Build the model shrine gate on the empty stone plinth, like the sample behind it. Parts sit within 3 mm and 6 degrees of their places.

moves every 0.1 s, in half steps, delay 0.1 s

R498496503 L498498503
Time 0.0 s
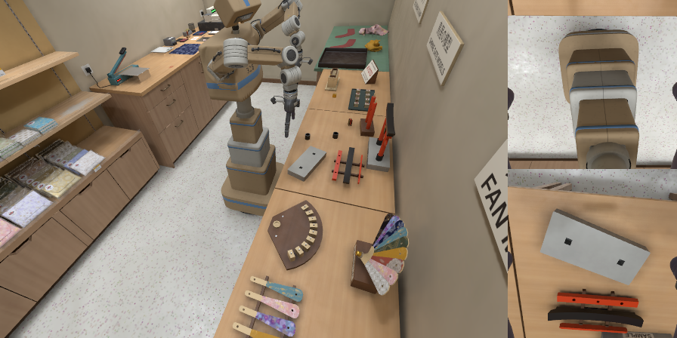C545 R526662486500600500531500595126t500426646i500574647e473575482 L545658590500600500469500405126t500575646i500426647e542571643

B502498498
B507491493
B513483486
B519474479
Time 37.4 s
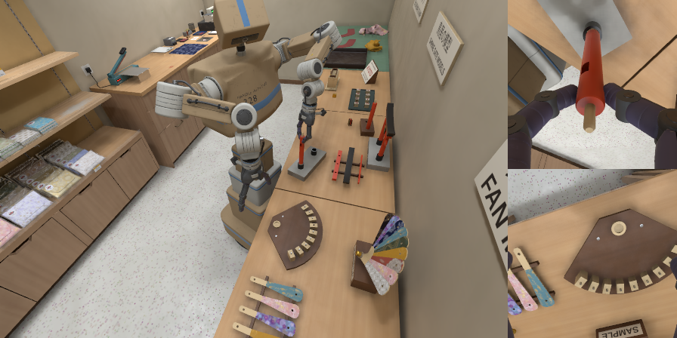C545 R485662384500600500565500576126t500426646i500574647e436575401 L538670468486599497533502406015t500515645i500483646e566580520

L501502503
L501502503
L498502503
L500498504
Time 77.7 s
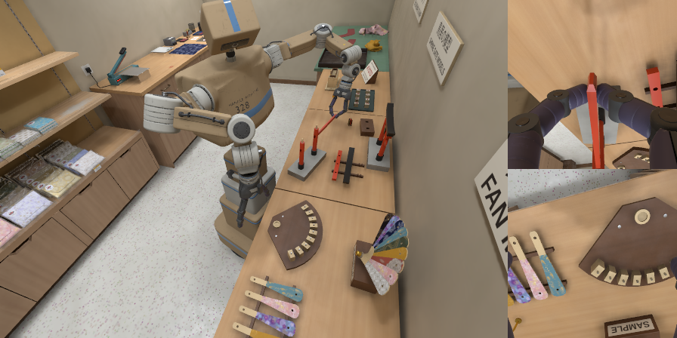C545 R484662369500600500560500580126t500426646i500574647e433575383 L592684534475593475577504436000t500509645i500492646e575599590

L493496496
L493496496
L492498493
L491498492
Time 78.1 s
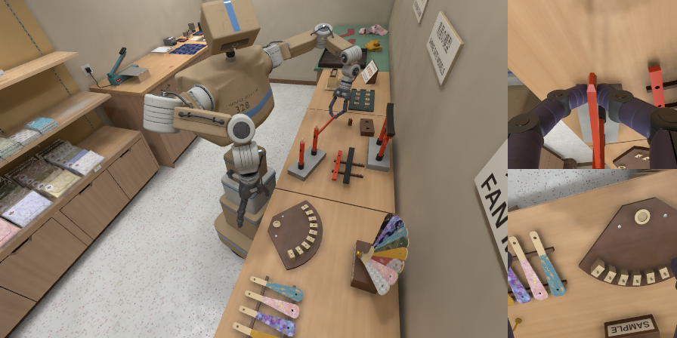C545 R484661369500600500560500580126t500426646i500574647e433575383 L591684533473593475577505436000t500509645i500492646e576599589

L491498492
L491496492
L491496492
L492496493
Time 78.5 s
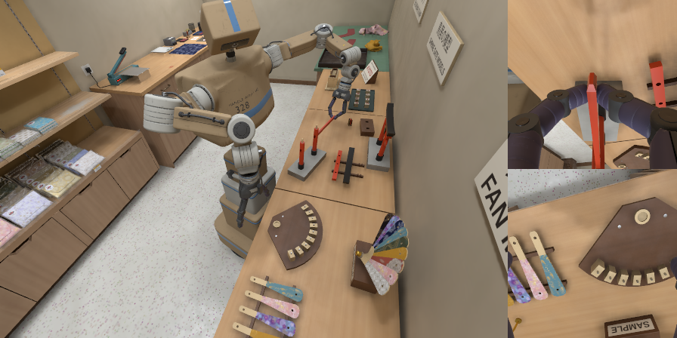C545 R484662369500600500560500580126t500426646i500574647e433575383 L590684531473593475577505436000t500509645i500492646e576599589

L495498497
L496498500499500502500
hold
L497496501500500500500
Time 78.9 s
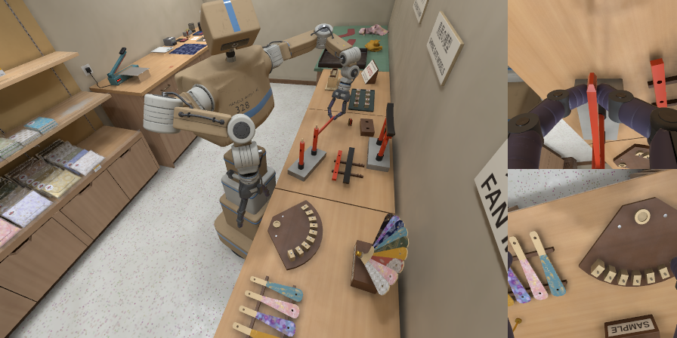C545 R484662369500600500560500580126t500426646i500574647e433575383 L589684530473593475577505436000t500509645i500492646e576599588

L497496498
L486498488
L475498474
L466496462
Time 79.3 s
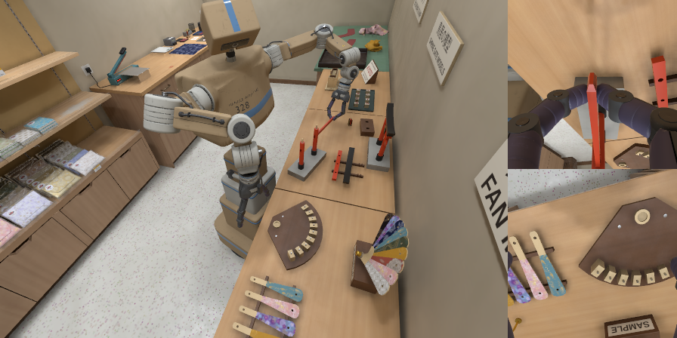C545 R484661369500600500560500580126t500426646i500574647e433575383 L587684528473593475576505436000t500509645i500492646e576599588

L462496457
L461498455
L462498457
L462496457
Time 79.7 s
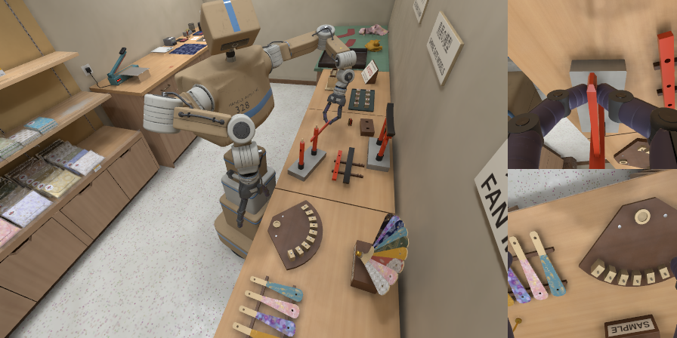C545 R484662369500600500560500580126t500426646i500574647e433575383 L580684519473593476576505436000t500509645i500492646e578599584

L462496457
L466498462e508494466
L473498471
L478496478
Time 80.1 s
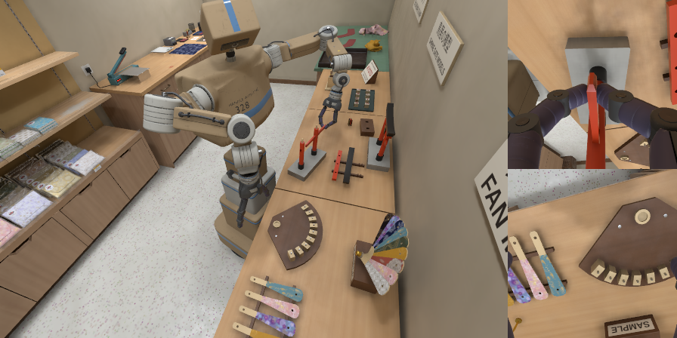C545 R484662369500600500560500580126t500426646i500574647e433575383 L573684510473593476576505436000t500509645i500492646e579598578

L482498483
L484498484
L486496485
L486496485
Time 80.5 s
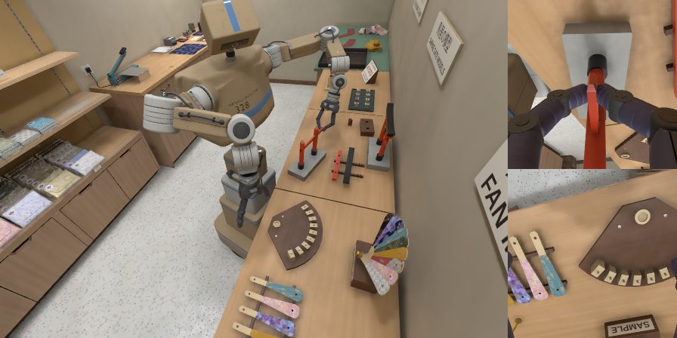C545 R484662369500600500560500580126t500426646i500574647e433575383 L569684506473593475576505436000t500509645i500492646e580598574

L482498483
L479498481
L476498477
L477498475
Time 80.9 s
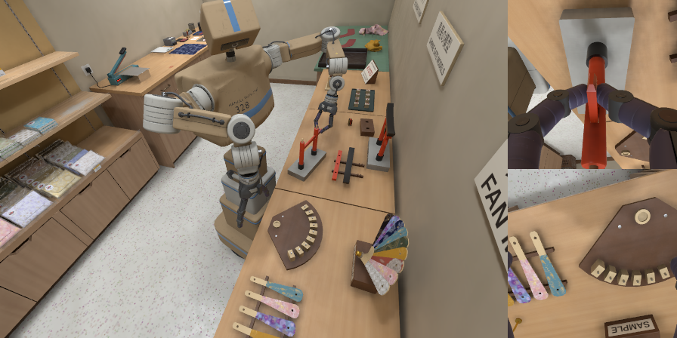C545 R484662369500600500560500580126t500426646i500574647e433575383 L566684502473593475577505436000t500509645i500492646e581598571

L481496477
L486496488
hold
hold
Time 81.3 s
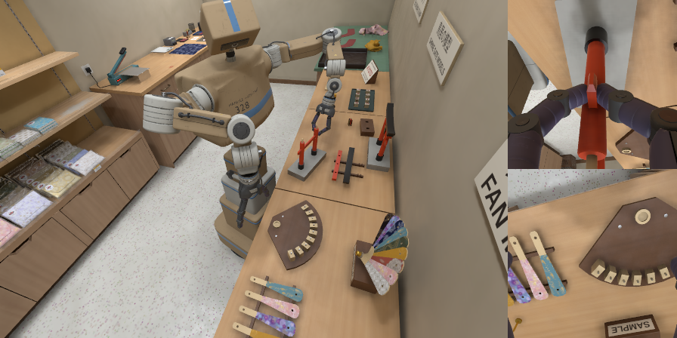C545 R484662369500600500560500580126t500426646i500574647e433575383 L562684498473593476576505436000t500509645i500492646e582598566

L499498502
Lt500481490i500533479
Lt500493497i500512494
Lt500501500i500499500
Lt500503500i500497500
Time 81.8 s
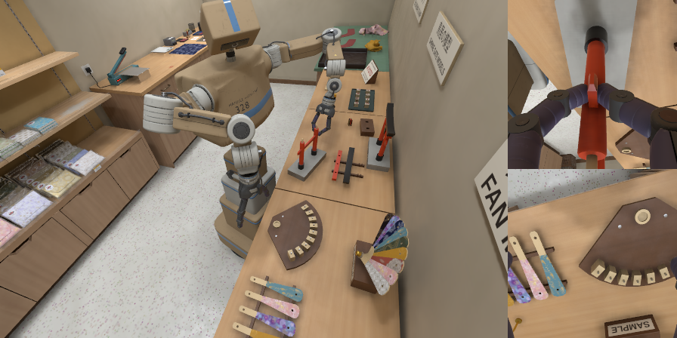C545 R484662369500600500560500580126t500426646i500574647e433575383 L562684497473593475576505436002t500510645i500492647e582599566

Lt500505500i500495500
Lt500518500i500482499
Lt500521500i500479499
Lt500514500i500483500
